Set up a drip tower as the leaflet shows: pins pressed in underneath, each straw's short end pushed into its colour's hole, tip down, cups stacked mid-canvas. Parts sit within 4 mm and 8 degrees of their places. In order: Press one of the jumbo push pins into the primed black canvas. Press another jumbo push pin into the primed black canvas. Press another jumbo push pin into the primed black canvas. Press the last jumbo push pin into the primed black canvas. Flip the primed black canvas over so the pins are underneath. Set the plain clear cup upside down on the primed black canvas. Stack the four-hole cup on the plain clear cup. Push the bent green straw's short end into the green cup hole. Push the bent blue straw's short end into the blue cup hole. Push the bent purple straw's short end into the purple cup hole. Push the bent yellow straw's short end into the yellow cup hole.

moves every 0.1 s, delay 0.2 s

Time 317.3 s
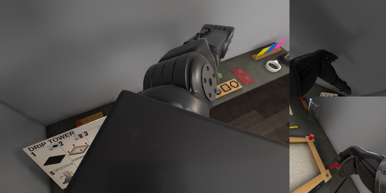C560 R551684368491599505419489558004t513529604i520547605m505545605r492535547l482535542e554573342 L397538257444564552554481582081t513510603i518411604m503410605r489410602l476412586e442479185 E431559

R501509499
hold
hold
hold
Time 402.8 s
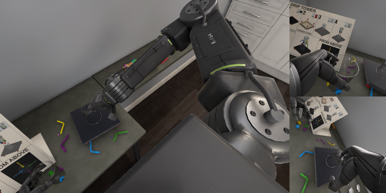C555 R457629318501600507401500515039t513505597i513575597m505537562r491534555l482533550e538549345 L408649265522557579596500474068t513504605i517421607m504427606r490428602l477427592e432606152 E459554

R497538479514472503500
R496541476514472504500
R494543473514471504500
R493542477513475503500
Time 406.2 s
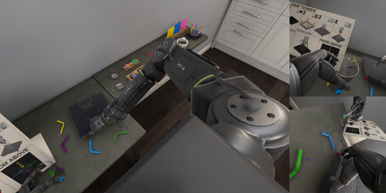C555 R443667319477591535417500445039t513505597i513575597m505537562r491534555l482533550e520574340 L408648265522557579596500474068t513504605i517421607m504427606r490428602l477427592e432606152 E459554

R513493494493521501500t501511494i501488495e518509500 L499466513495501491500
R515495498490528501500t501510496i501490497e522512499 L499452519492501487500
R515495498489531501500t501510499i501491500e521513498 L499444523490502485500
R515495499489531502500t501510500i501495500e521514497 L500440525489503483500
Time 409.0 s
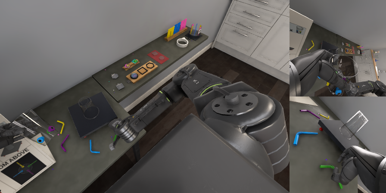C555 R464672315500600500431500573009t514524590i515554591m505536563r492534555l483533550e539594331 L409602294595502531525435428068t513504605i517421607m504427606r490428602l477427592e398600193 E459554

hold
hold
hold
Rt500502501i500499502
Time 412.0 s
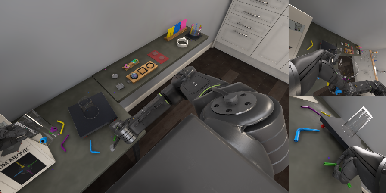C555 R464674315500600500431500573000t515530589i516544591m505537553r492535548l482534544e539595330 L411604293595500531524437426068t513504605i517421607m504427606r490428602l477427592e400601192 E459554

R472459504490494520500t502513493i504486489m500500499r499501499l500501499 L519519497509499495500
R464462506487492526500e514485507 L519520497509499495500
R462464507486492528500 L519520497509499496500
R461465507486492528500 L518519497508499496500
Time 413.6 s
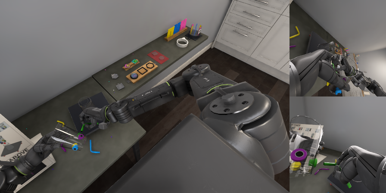C555 R436639310443574464426474562000t515530589i516544591m506537552r491535547l482535543e547592332 L426621292592477531519456412068t513504605i517421607m504427606r490428602l477427592e421618188 E459554

R503495491499507512500 L501499499
R503495489499508513500
R503495489500507511500
R503496490500505507500
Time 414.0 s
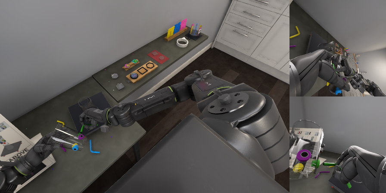C555 R436637308435568466432468566000t515530589i516543591m506537552r491536547l482535543e549596329 L426621291592477531519456412068t513504605i517421607m504427606r490428602l477427592e421618188 E459554

R502496490
R502496491
R501496491
R501496491
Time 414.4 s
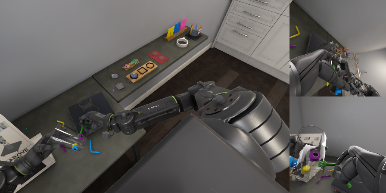C555 R436636305428563470438463570000t515530589i516543591m506537552r491536547l482535543e553603322 L426621292592477531519456412068t513504605i517421607m504427606r490428602l477427592e420618188 E459554

R502496490
R502496489 Lm499505499
R501496489 Lm499503500
hold
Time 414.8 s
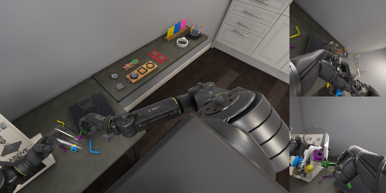C555 R437635302428563470439463570000t514530589i516543591m506537552r491536547l482535543e553604321 L426621291592477531518456412069t514506605i517421607m504429606r490428602l477427592e420617188 E459554

Lt496491502m500501500
Lt497489502m501501499
hold
hold
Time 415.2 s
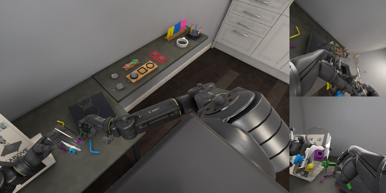C555 R437634301428563470439463570000t514530589i516543591m506537552r491536547l482535543e553604321 L426621291592477531518456412071t515509604i517421607m503431606r490428602l477427592e420617188 E459554

R500497495
R500496493
hold
R500497495
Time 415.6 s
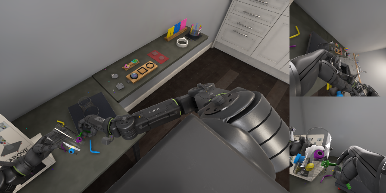C555 R437634300428563470439463570000t514530589i516543591m506537552r491536547l482535543e553604321 L426621291592477531518456412070t516509604i517421607m504431605r490428602l477427592e420617188 E459554

Lt496488503
hold
hold
hold
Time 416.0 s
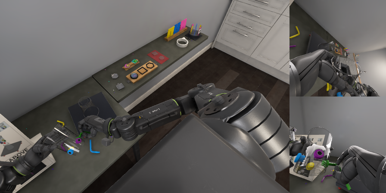C555 R437634300428563470439463570000t514530590i516543591m506537552r491536547l482535543e553604320 L426621291592477531518455412072t517510603i517421607m504432605r490428602l477427592e420617188 E459554

R501499499 L501499499500500500500
hold
hold
Lt497490502m500502500
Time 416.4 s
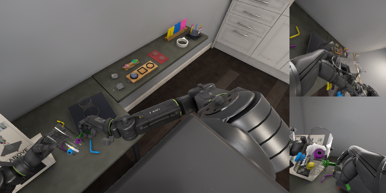C555 R437634300428563470439463570000t514530590i516543591m506537552r491536547l482535543e553604320 L426620291592476531518455412070t517508604i517421607m504431605r490428602l477427592e420617188 E459554

hold
hold
R500500501
R500502504
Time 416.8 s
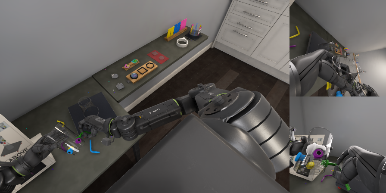C555 R437634300428563470439463570000t514530590i516543591m506537552r491536547l482535543e554604320 L426620291592476531518455412069t516507605i517421607m504431605r490428602l477427592e420617188 E459554

R501503507t502513494i504485486
R501504509 Lt499493502m500503500
R501504510 L501500500i500501500m500505500r500501500l500501500
R501504510 Lt501494501m500506499
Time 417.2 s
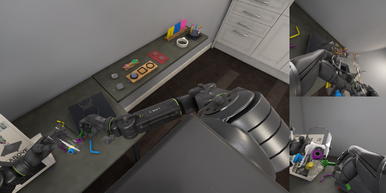C555 R437635301428562470438463570000t515530590i516543591m506537552r491536547l482535543e554604320 L426620291592476531518455412067t514505605i517421607m504429605r490428602l477427592e420617188 E459554

R502503508 Lt501494501
hold
hold
R500500499
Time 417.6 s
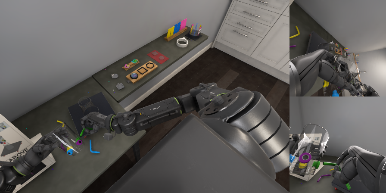C555 R438636305428563470438463570000t515530590i516543591m506537552r491536547l482535543e555604321 L426621291592477531518455412066t516504605i517422607m503429605r490429602l477428592e420617188 E459554

hold
Lt500494501i500501500m500506499
Lt501481502i500508500m500510498
Lt502464499i500517500m500514497
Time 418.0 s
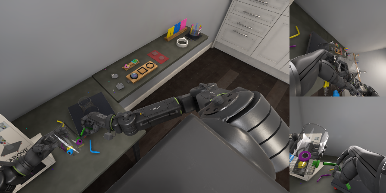C555 R438636305428563470438463570000t515530590i516543591m506537552r491536547l482535543e555604321 L426621291592477531518455412066t516504605i517422607m503429605r490429602l477428592e420617188 E459554

Lt502455496i500520499m500517496
Lt501456495i500520499m501518496
Lt501459495i500521499m501519496r500501500
Lt500460494m501519495
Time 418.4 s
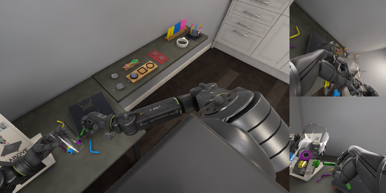C555 R438636305428563470438463570000t515530590i516543591m506537552r491536547l482535543e555604321 L426621291592477531518455412060t518499606i517425606m502429605r490429602l477428592e420617188 E459554

hold
Rt501513494
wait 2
R501501498498504503500
R501503495495509508500
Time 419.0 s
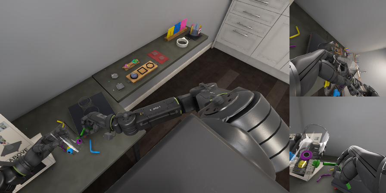C555 R438636305428563470438463570000t515530590i516543591m506537552r491536547l482535543e555604321 L426621291592477531518455412058t518497606i517425606m503429605r490430602l477428592e420617188 E459554

R501505493492512511500 Lt498461495i500522499
R501506492491514512500e506530457
R501504492493512510500e503523463
R501501492495508507500e501515474
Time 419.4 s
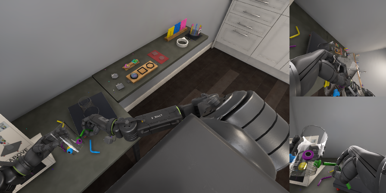C555 R437637304420554473449463578000t515530590i516543591m506537552r491536547l482535543e556609313 L426621291592477531518455412058t518497606i517425606m503429605r490430602l477428592e420617188 E459554

R500498492498504504500t500512495e500508485
R500496492499502502500e499504493
R500496492
R500495492
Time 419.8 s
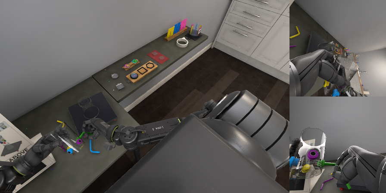C555 R437638301414546478460464584000t515530590i516543591m506537552r491536547l482535543e557616303 L426621291592476531518455412058t517498606i517425606m503429605r490430602l477428592e420617188 E459554

R500495492
R500495491
R499495490
R499494490 Lt495460495m501517496
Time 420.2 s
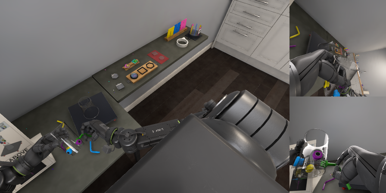C555 R437636299414546479460464585000t514530590i516543591m506537552r491536547l482535543e557616302 L426620291592476531518455412058t519498606i516425607m503430605r490430602l477428592e420617188 E459554

R499495492
R500496494 Lt490459495m502515497
hold
Lt488458495i501518499m502514497
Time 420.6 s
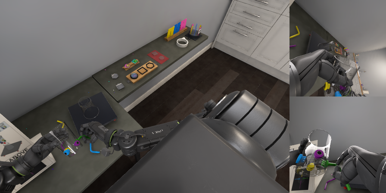C555 R437635297414546479461464585000t513530590i516544591m506537552r491536547l482535543e557617301 L426620291592476530517455412058t523500606i516427607m502433605r490430602l477428592e420617188 E459554

hold
Lt487458495
R500499499
R500501502 Lt486458494i502518498
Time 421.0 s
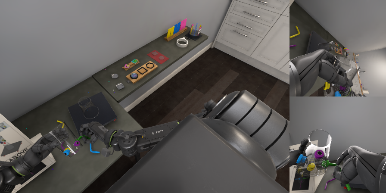C555 R437635297414546479461464585000t513530590i516544591m506537552r491536547l482535543e557617301 L426620291592476530517455412058t522501606i516427607m503433605r490430602l477428592e420617188 E459554

R501502505
R501503506
R502502505 Li501516499
Rt503511496i504486487
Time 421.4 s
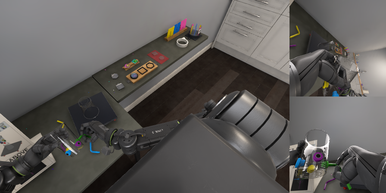C555 R437636298413545479460464585000t513530590i516544591m506537552r491536547l482535543e557617301 L426620291592476530517455413059t514501605i517428607m503432606r490430602l477428592e420617188 E459554

R506498501t501505499i501493495 Lt498458495i500517499m501517495
R511494501t500499500i500500501 Lt500459495
R516491502t499498500i499501500
R518491502t499497500e515490508 Lt502459495
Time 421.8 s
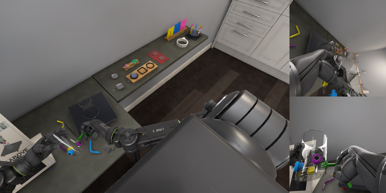C555 R438636300413545479460464585000t514531590i519545592m506537552r491536547l482535543e557616302 L426621291592476530517455413059t510500605i518427607m504430606r490430602l477428592e420617188 E459554

R513493502t500494500i498508499m500499503r500500501l500499502 Lt506460496i499518499m500519495
R507496501t501492500i498511500m500499506r500500503l500498505 Lt508460496
Rt501495500m500499507r500499503l500499503 Lt508460496
Rm500500505r500498505 Lt507461496i498520499
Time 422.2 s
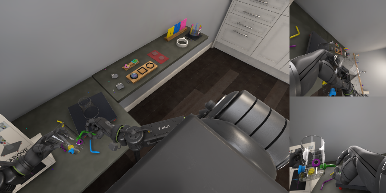C555 R443633301414546479460464584004t513526590i516549591m506537554r491536548l482534544e562613304 L426621291592477531518455412059t509499605i519427607m505429606r490430602l477428592e420617188 E459554

Rt501500501m500500504r500499503l501500501
Rr500500503 L501499499t505461495i499521498
Rm500500502r500500502 L500487498
Rl500500501 L497470495
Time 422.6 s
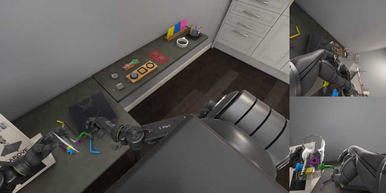C555 R443633301414546479460464584011t514523590i514556592m506536561r491534552l482533547e563613304 L426621291592476531518455412059t515499606i517426607m504429606r490430602l477428592e420617188 E459554

Rl500500501 L495454493
Rr500500501l500500501 L494444492
Rl500500501 L494439492
Rl500500501 L494438492
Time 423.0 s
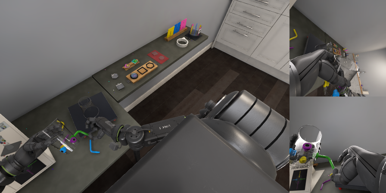C555 R443633301414545479460464584011t514523591i514556592m506536562r491534554l482533548e563613304 L425610290592477531518455412058t518499606i517426607m504430605r490430602l477428592e417615186 E459554

Rr500499501l500500501 L494445492
L496454493
Rl501500501 L497470496
L499485498
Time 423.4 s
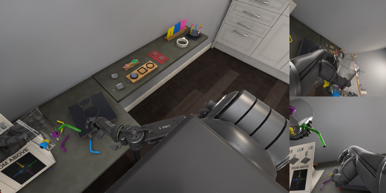C555 R443633301414546479460464584011t514523591i514556592m506536562r492534555l482533549e563613304 L422589287592477531518455413058t518499606i517426607m504430605r490430602l477428592e409609183 E459554

hold
hold
L501499499
hold
B502504498
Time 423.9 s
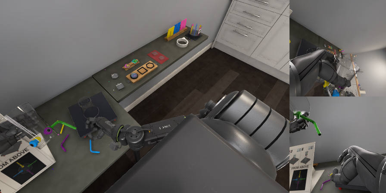C555 R443633301414546479460464584011t514523591i514556592m506536562r492533556l482533550e563613304 L421584287592477531518455412058t518499606i517426607m504430605r490430602l477428592e407607183 E459554

B508515492
B516527484
B523538478
B527546474
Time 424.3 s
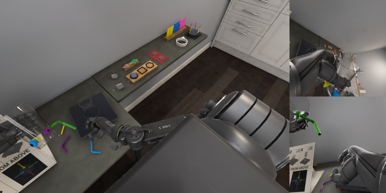C555 R442633301413545479460464584011t514523591i514556592m506536562r492533556l482533550e561613305 L421583287592477531518455412058t518499606i517426607m504430605r490430602l477428592e406607182 E459554

Lt500462496m500518496 B529551472
B529551472
B528547473
B524540477
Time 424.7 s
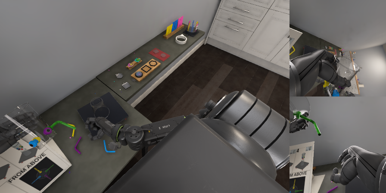C555 R443633301414546479460464584011t514523591i514556592m506536562r492533556l482533550e565613306 L421584287592476531518455412058t518499606i517426607m504430605r490430602l477428592e411607183 E459554

B518531483
B511519489
hold
hold
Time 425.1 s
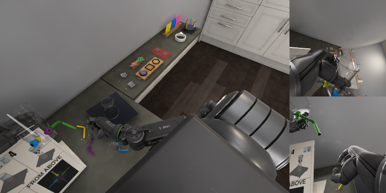C555 R444633301414546479460464584011t514523591i514556592m506536562r492533556l482533550e566613305 L422584287592476531518455412058t518499606i517426607m503430606r490430602l477428592e410607183 E459554

hold
Lt499461496
hold
hold
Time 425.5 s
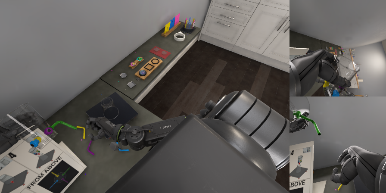C555 R443633301413545479460464584011t514523591i514556592m506536562r492533556l482533550e562613304 L421583286592477531518456412058t518499606i517426607m503430606r490430602l477428592e406607183 E459554

hold
hold
hold
hold
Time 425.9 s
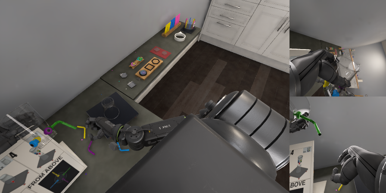C555 R443633301414546479460464584011t514523591i514556592m506536562r492533556l482533550e563613304 L422584287592476531518455412058t517499606i517426607m503430606r490430602l477428592e407607183 E459554

hold
R505504499506491498500t500501500i500499500 L504496497508506504500
R509508498512483496500t500503499i500498499 L508492496517512508500
R513511498516477494500t500500499i500499500 L511490495523517511500
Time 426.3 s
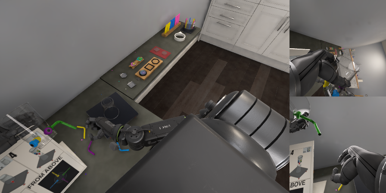C555 R443633301414546478460464584011t514523591i514556592m506536562r492533556l482533550e563613304 L422583287592477531518456412058t517499606i517426607m503430606r490430602l477428592e407607183 E459554

R514512499517475493500t500501500 L512490495524518512500e499504526
R514511499518475493500 L512490494525518513500e491496522
R513511498517474493500 L512492493525518513500e486490519
R512511497517474494500 L512495492525518512500e485487517
